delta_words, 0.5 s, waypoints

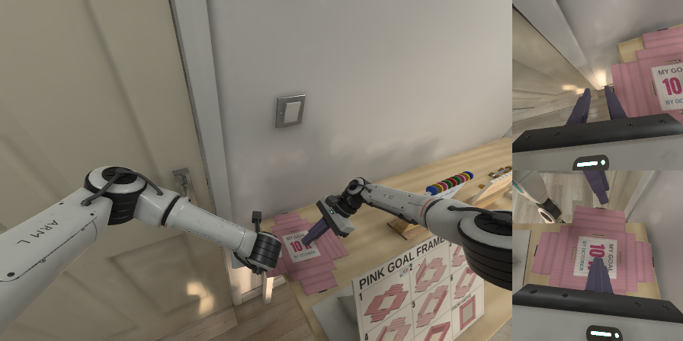R 179 591 372, -52 85 -11, -21 0 98, 0. L -25 589 320, -16 88 45, 96 5 26, 35. Base. Camera 610, 0 60 80, 100 0 0

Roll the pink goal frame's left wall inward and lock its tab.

R left 2 down 11 near 3 tipaway 0 L right 16 down 5 away 5 tipaway 0 B500500500
